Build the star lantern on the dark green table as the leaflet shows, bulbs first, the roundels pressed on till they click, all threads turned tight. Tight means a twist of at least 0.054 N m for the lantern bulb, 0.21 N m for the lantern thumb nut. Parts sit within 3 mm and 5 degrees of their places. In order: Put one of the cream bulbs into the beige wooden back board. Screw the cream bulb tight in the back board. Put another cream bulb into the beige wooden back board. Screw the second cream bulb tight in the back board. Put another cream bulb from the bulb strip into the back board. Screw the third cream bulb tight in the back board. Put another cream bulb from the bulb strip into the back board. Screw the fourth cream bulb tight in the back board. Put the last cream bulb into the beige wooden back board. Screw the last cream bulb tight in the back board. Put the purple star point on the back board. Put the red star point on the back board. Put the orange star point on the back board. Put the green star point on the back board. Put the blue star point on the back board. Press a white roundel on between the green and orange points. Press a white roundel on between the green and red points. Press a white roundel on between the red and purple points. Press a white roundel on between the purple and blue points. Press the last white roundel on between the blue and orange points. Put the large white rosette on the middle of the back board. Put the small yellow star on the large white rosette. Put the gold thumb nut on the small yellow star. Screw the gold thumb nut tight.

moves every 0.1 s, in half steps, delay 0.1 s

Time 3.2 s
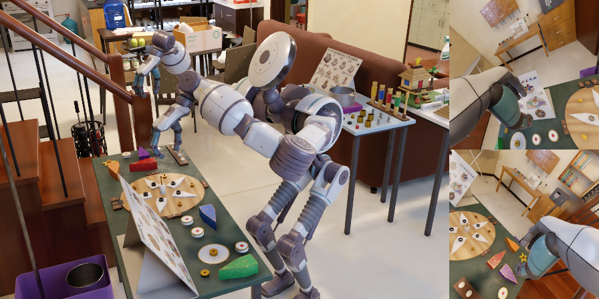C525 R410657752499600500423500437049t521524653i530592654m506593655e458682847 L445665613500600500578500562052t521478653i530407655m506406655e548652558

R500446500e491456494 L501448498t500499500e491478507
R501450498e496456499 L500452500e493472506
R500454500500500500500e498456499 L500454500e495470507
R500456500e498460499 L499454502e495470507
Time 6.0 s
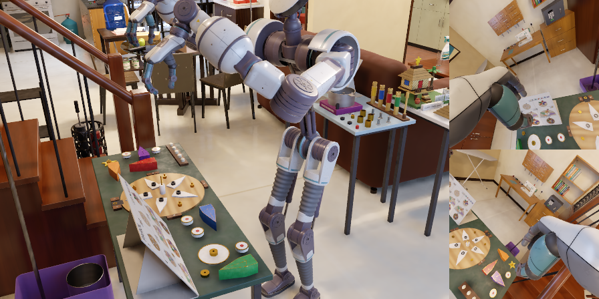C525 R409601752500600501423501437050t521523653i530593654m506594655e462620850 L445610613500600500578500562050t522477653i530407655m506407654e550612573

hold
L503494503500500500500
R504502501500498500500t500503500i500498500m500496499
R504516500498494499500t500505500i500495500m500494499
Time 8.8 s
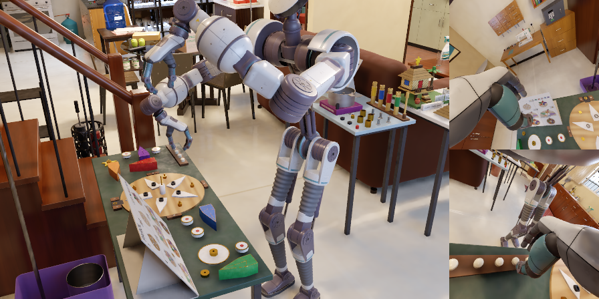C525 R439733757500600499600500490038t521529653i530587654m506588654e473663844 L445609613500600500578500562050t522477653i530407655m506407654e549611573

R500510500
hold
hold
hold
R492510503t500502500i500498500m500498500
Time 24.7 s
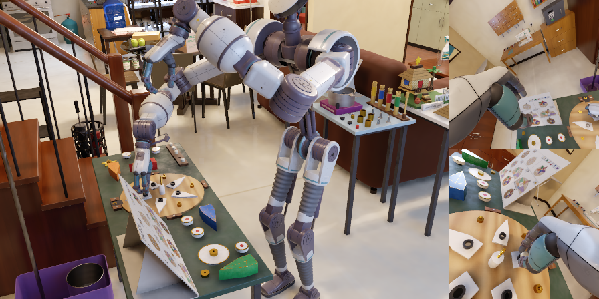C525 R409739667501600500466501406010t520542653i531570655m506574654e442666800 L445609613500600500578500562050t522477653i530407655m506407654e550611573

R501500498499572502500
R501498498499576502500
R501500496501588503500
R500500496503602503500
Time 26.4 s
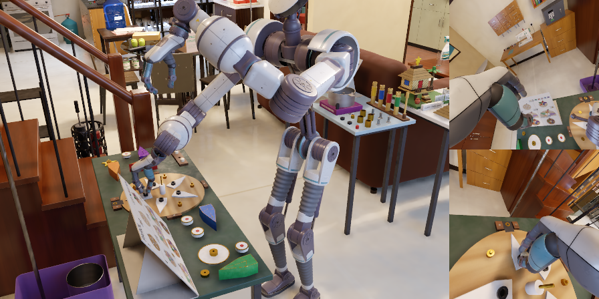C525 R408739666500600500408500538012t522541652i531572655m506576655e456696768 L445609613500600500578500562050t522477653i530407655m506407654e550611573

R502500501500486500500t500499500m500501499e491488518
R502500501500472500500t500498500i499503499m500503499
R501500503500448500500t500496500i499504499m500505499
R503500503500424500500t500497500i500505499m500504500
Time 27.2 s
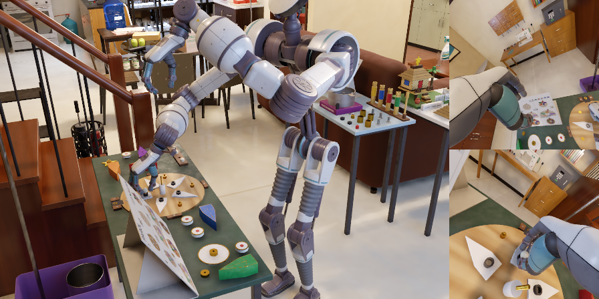C525 R409739667499600502415500447022t522538653i530579654m506580654e448679794 L445609613500600500578500562050t522477653i530407655m506407654e549611573

R500498504496412499500e473428552
R499498502497420497500
R497498503497428497500
R497500501497432497500e471446502
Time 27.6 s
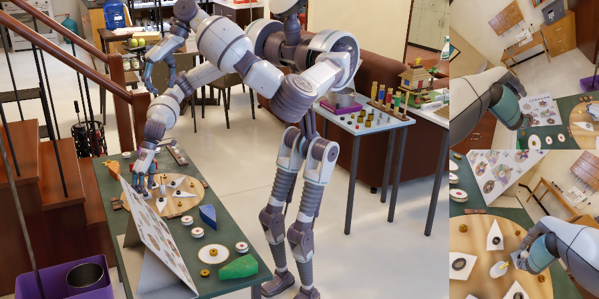C525 R409739667499600502460501408023t522536653i530580654m506580655e442666800 L445609613500600500578500562050t522477653i530407655m506407654e550611573

R497498503497436497500e465436490
R495496502499438497500e465440480
R495498502501440498500
R497500501501438498500
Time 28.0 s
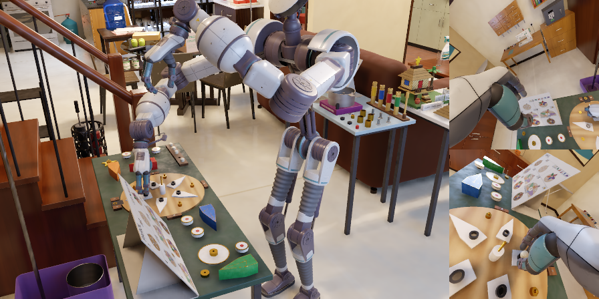C525 R409739668499600501505501400023t522536653i530580654m506580655e436656797 L445609613500600500578500562050t522477653i530407655m506407654e550611573

R497500501499432497500
R496498499499428497500
R496498499501424498500e487510430
R496498499503410499500
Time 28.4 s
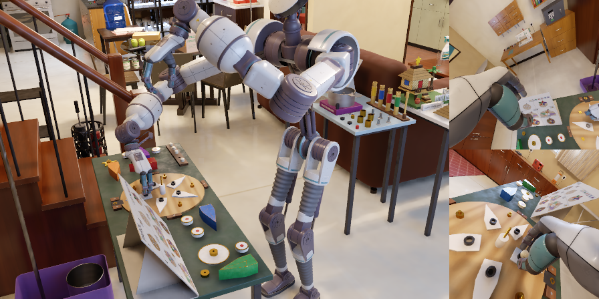C525 R408739668499600500555500416023t522536653i530580654m506580655e434659787 L445609613500600500578500562050t522477653i530407655m506407654e550611573

R495498496503398499500
R498500495503390499500e483498375
R498500495504388501500
R495496496506388502500
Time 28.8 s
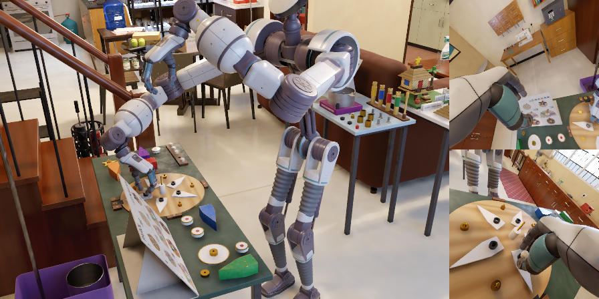C525 R408739668499600498598500479023t522536653i530580654m506580655e431659763 L445609613500600500578500562050t522477653i530407655m506407654e549611573

R497496497506390500500e496480385
R498496495506404500500
R500498496504424501500
R499500497504452501500
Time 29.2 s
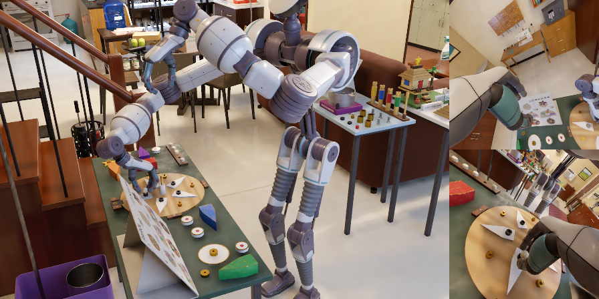C525 R407739667500600498588500547023t522536653i530580654m506580655e431655746 L445609613500600500578500562050t522477653i530407655m506407654e549611573

R498500499504474501500
hold
R503500499502496501500
hold
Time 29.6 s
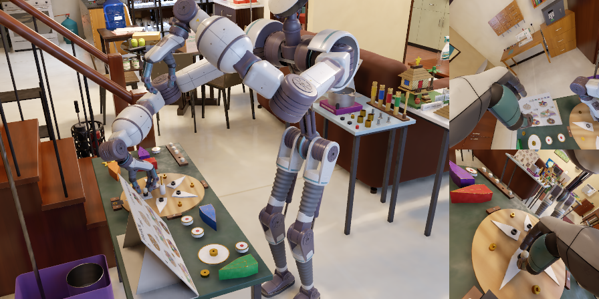C525 R407739668500600500582500557023t522536653i530580654m506580655e431655743 L445609613500600500578500562050t522477653i530407655m506407654e549611573

hold
Rt500503500i500499501m500497500
R502502501500502500500t500506500i500496501m500494500
R502502501500504500500i500495500
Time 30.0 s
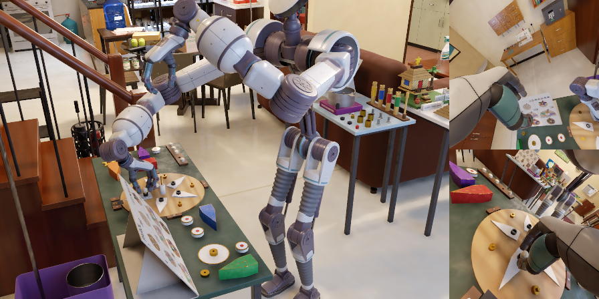C525 R407739667500600500582500557019t522539653i530579655m506577655e431655743 L445609613500600500578500562050t522477653i530407655m506407654e549611573

R500500500500508500500t499505500i500493500m500494500
R500500500500516500500t499500500i500493500m500499500e499496508
R499500502500530500500t500502499i500498499m500498499
R499500502500552500500t501506498i499497498m500497498
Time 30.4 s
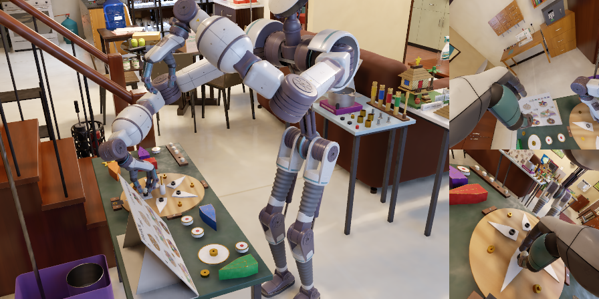C525 R407739668500600501589500546013t521540654i530573656m506575655e431655745 L445609613500600500578500562050t522477653i530407655m506407654e550611573

R501502503498572499500t501512497i499495498m500495498
R501502503497592501500t501512497i499495498e499516584
R503502503496608499500t501512497i500493498m500495498
R505502504496614499500e507512623
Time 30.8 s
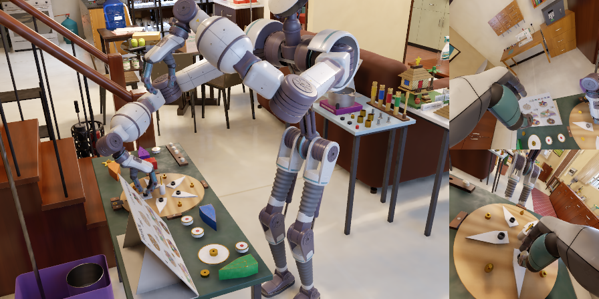C525 R408739668499600501598501483011t522543653i530574655m506574655e431659760 L445609613500600500578500562050t522477653i530407655m506407654e549611573

R503502503496614499500
R504500501496608499500
R504500501494600500500e518494611
R504500501494588500500
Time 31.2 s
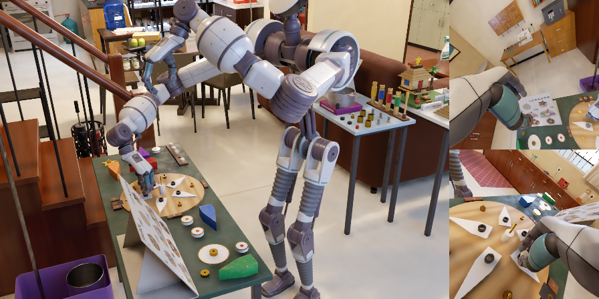C525 R408739668500600502556502417010t521543653i530573655m505574655e434659784 L445609613500600500578500562050t522477653i530407655m506407654e550611573

R504500501496574500500
R504500500496566500500
R503500497496564500500
R503500497496562500500e517510539
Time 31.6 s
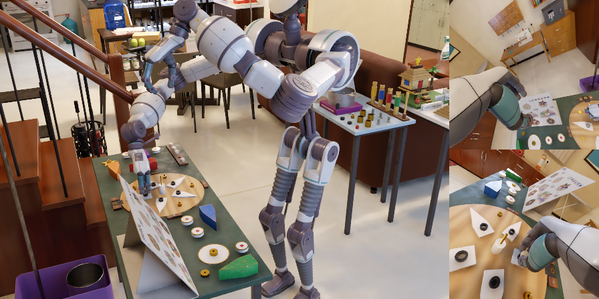C525 R409739668500600501507501400010t521543653i530573655m505574655e436656796 L445609613500600500578500562050t522477653i530407655m506407654e550611573

R503500497497562501500e530542533
R503500497497564501500e540568524
R503500499499566502500
R501500498499570502500
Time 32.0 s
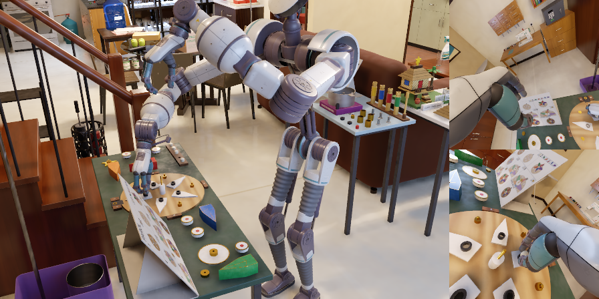C525 R409740667501600500461501408010t521543653i530573655m505574655e442667801 L445609613500600500578500562050t522477653i530407655m506407654e549611573

R500500496499572502500
R500500496499580502500
R500500496501594503500
R498500495502606501500
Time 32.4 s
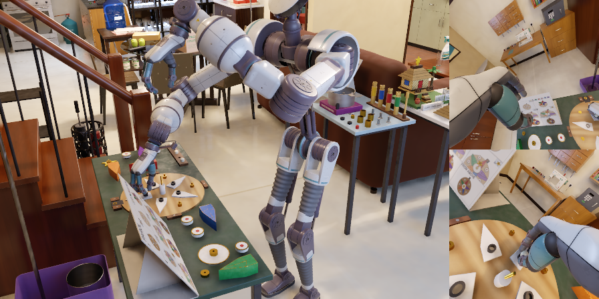C525 R409740667501600499416501446010t521543653i530573655m505574655e448679795 L445609613500600500578500562050t522477653i530407655m506407654e549611573

R497500497502612501500
R497500497503610503500e523562387
R499498497506598502500e514540389
R499498497506578502500
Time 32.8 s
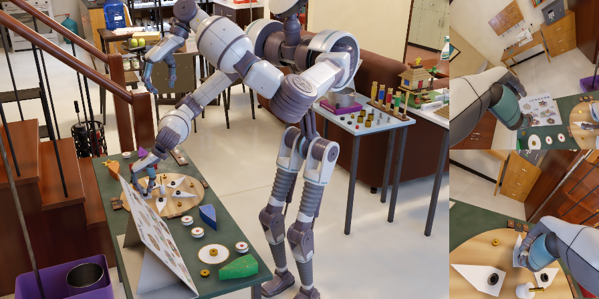C525 R408740666501600498402501521010t521543653i530573655m505574655e454693775 L445609613500600500578500562050t522477653i530407655m506407654e549611573

R501498498504542501500t503511496
R500498500504514501500
Rt502510497
Rt502508498i499496498m501497499
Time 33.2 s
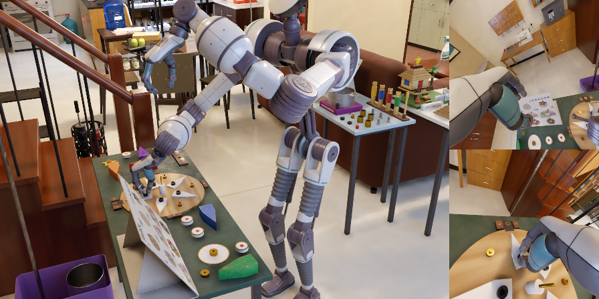C525 R408740666500600500408500539010t522543653i530573655m505574655e456696768 L445609613500600500578500562050t522477653i530407655m506407654e549611573

hold
hold
Rt501508498
R500496500
hold
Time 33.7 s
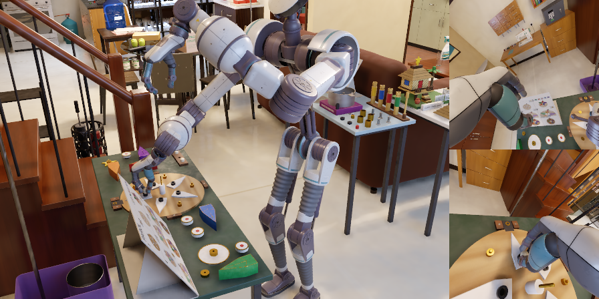C525 R408740666500600500408500539011t522542653i530574654m506574655e456695768 L445609613500600500578500562050t522477653i530407655m506407654e549611573

hold
Rt501507498
R500496500500498500500t500503499i500498499m500499499
Rt500499500i500501500m500501500
R502498501500494500500
R502498501500482500500i500501500m500501500
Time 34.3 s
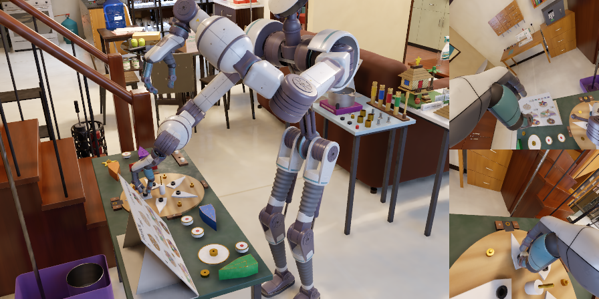C525 R408739666500600500407500537014t522541653i530575654m506575655e455695768 L445609613500600500578500562050t522477653i530407655m506407654e550611573

R502500501500468500500t500499500i500501500m500501500e486482540
R502500501500444500500t500498500i500502500m500502500
R503500503500422500500t500495500i500505500m500505500
R503500503498404499500t500496500i500503500e473438606
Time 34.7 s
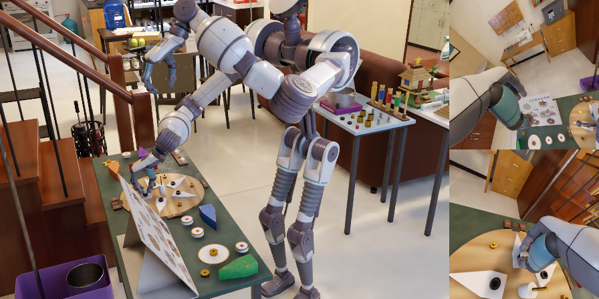C525 R408739666500600502400500499018t522539653i530578654m506578655e452689780 L445609613500600500578500562050t522477653i530407655m506407654e549611573

R505500504498394499500
R502498505496396499500
R502500505496404499500m500499499
R499500504496414499500t499500500e475430548
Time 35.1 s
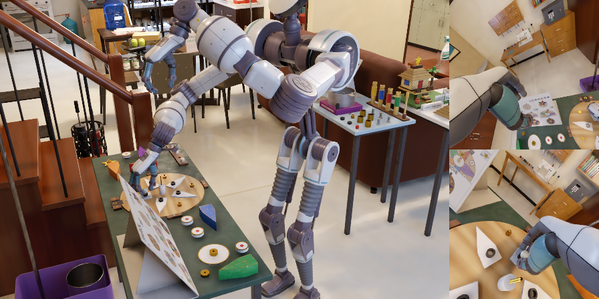C525 R409740667499600502428501431023t522537653i530579654m506580655e446675798 L445609613500600500578500562050t522477653i530407655m506407654e549611573

R499500502497424497500
R497498503497430497500
R501500503497432497500e470444499
R499498504499434497500e464434488
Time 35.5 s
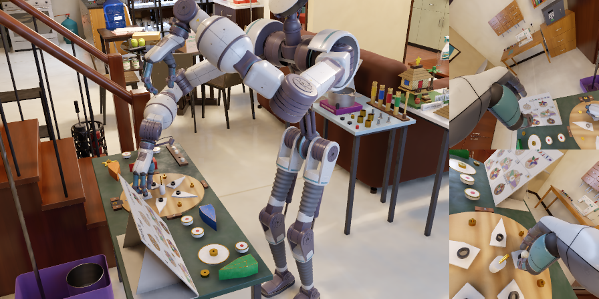C525 R410740668499600501474501404023t521536653i530579654m506580654e440662800 L445609613500600500578500562050t522477653i530407655m506407654e550611573

R495496502499438497500e466444478
R495498502499440497500
R497502501501438498500
R496500499501432498500
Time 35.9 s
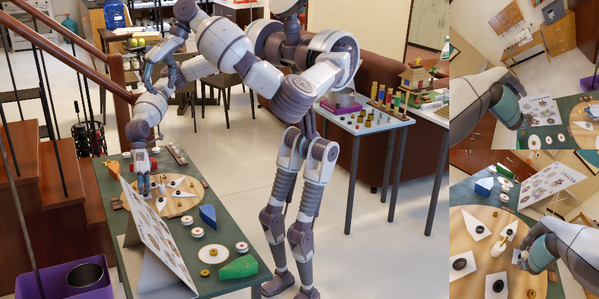C525 R409740668499600500519501402023t521536653i530579654m506580654e435656795 L445609613500600500578500562050t522477653i530407655m506407654e549611573

R496498499501428498500
R497500501501420498500
R498500499503408499500e484506405
R497500497503396499500
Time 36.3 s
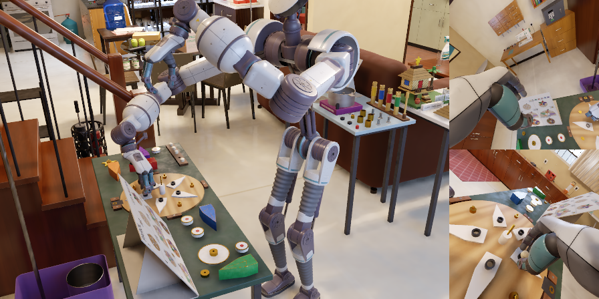C525 R408740669499600499571500430023t521536653i530579654m506580654e433659781 L445609613500600500578500562050t522477653i530407655m506407654e549611573

R495498496504390500500
R497502497506388500500e487490370
R498498495506386502500
R498494495504392501500
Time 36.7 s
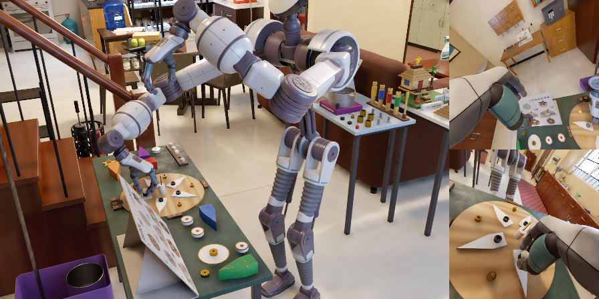C525 R407740668499600498600501504023t521536653i530579654m506580654e431658756 L445609613500600500578500562050t522477653i530407655m506407654e549611573

R497496497506408500500e500478414
R499498497506430500500
R499498497504456501500
R500500500504478501500
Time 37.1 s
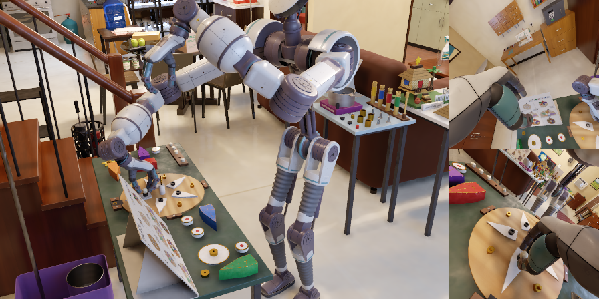C525 R407739667500600499584500554023t521536653i530579654m506580654e430654744 L445609613500600500578500562050t522477653i530407655m506407654e549611573

hold
R500500500502498501500
hold
hold
hold
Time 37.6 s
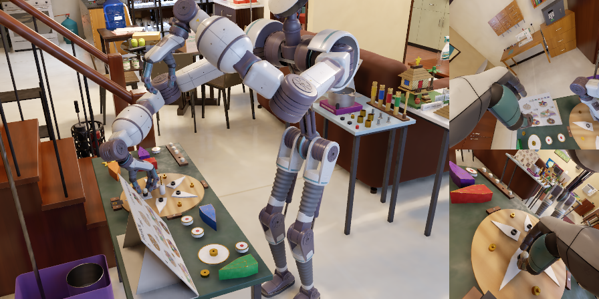C525 R407739668500600500582500557023t521536653i530579654m506580654e431654743 L445609613500600500578500562050t522477653i530407655m506407654e549611573

hold
R500502500
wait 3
Rt500503500i500498500m500498500
R500502500t500505500i500496500m500496500
R500502500500502500500t500505500m500496500
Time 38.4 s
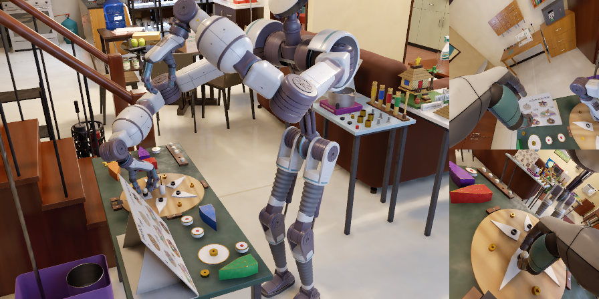C525 R407739668500600500582500557021t521538653i530578654m506579654e431654743 L445609613500600500578500562050t522477653i530407655m506407654e549611573

R500502500500506500500t500505500i500496500m500495500
R500500500500518500500t500502500i500496500m500495500
R500500500500530500500t500499500i500496500m500501500
R499500502498550499500t500504499i500499500m500500499e499508534
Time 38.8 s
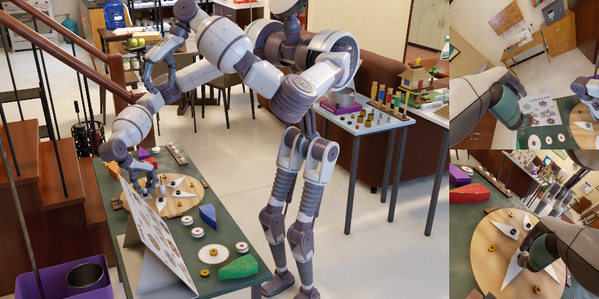C525 R407739668500600500587500549013t521541654i530574655m506575655e431655745 L445609613500600500578500562050t522477653i530407655m506407654e549611573

R501502503498572499500t501509498i500497499m500498499
R501502503498594499500t501513496i500495498m500496499e500514582
R503502503498608499500m500495498
R503502503496614499500t501512497i499493498
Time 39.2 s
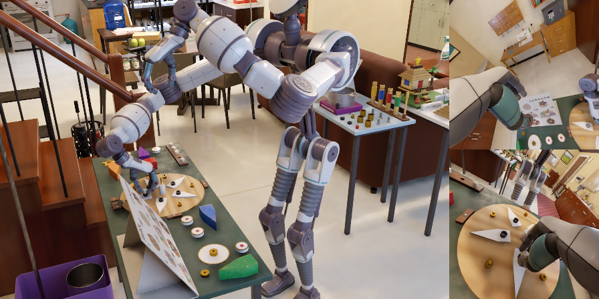C525 R407740668499600501600501493011t521543653i530574655m506575655e431658760 L445609613500600500578500562050t522477653i530407655m506407654e550611573

R503500503496614500500t501511497m501495498e513508630
R504500501496608500500
R502500501494600500500e515490609
R503500499494588500500
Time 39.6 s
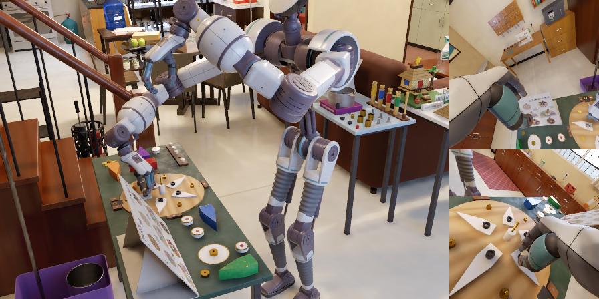C525 R408740668499600502564502423010t521543653i530573655m506575654e433658784 L445609613500600500578500562050t522477653i530407655m506407654e550611573

R503500499496574500500
R503500499496566500500
R503500499496564500500
R503500499496562500500e523522539
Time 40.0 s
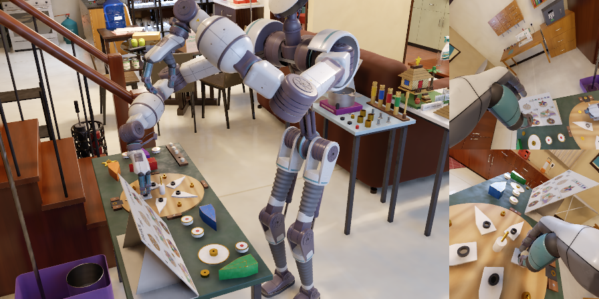C525 R409740668500600501514501401010t521544653i530573655m506575654e436656796 L445609613500600500578500562050t522477653i530407655m506407654e550611573

R503500499497562501500e538556534
R503500499497564501500e546576525
R501500498499566502500e546578514
R501500498499570502500
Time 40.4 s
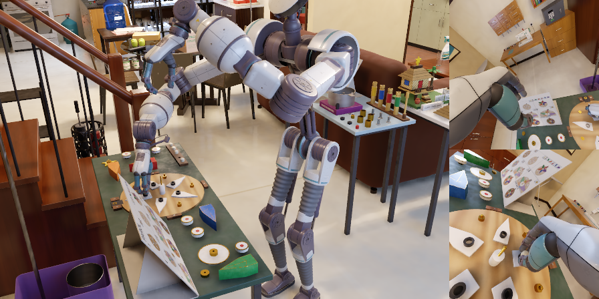C525 R409740668501600500467500405010t521544653i530573655m506575654e444669801 L445609613500600500578500562050t522477653i530407655m506407654e550611573

R499500497499574502500
R499500497501580503500
R499500497501592503500
R497500497501604503500
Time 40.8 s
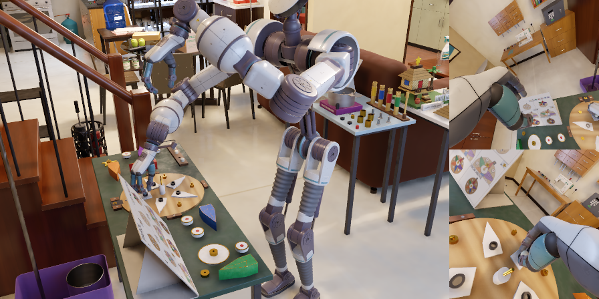C525 R409740667501600500421501438010t521544653i530573655m506575654e451683795 L445609613500600500578500562050t522477653i530407655m506407654e549611573

R497498497502612501500e535578396
R497500497504612501500e523558382
R497498497506600502500e515540386
R498498499506578502500
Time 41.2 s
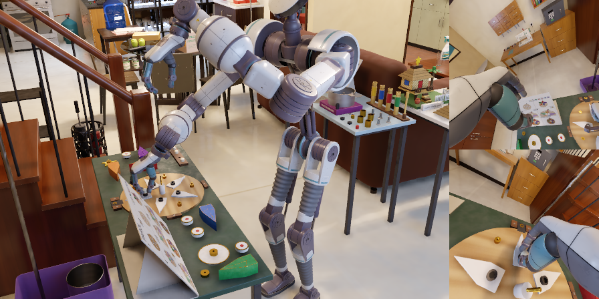C525 R408740666501600498401501513010t522543653i530573655m506575654e457696774 L445609613500600500578500562050t522477653i530407655m506407654e550611573

R500498500504542501500
hold
hold
R500498500
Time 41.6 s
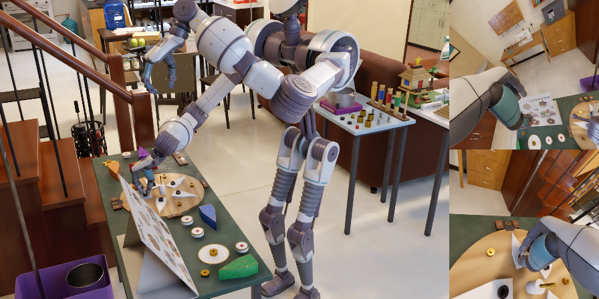C525 R408740666500600499408501539010t522543653i530573655m506575654e459699767 L445609613500600500578500562050t522477653i530407655m506407654e550611573

R500498500502500501500t500507498i500495498m500497499
Rt500502500i500499500m500499500
Rt500499500i500501500m500501500
R501498503500498500500
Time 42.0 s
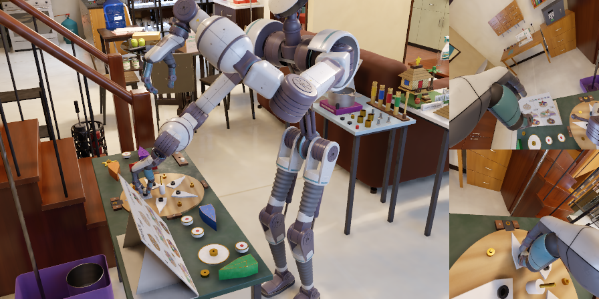C525 R408740666500600500408500539012t521542653i530574655m506575655e459698767 L445609613500600500578500562050t522477653i530407655m506407654e550611573

R501500503500492500500t500499500i500501500m500501500
R502500501500480500500i500501500m500501500
R502500501500464500500t500496500i500504500m500504500
R502500501500438500500t500494499i500506499m500505499e476466572
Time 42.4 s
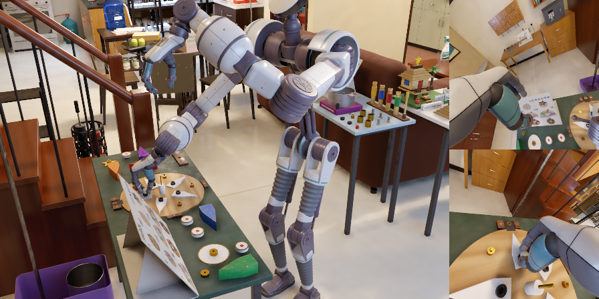C525 R408740666500600500404500529015t522541654i530576655m506577655e457697772 L445609613500600500578500562050t522477653i530407655m506407654e550611573

R503500503500416500500t500495500i500504500
R503500503498400499500t500498500m500501500
R503500503498394499500m500499500e469424604
R502498505496396499500i500499500
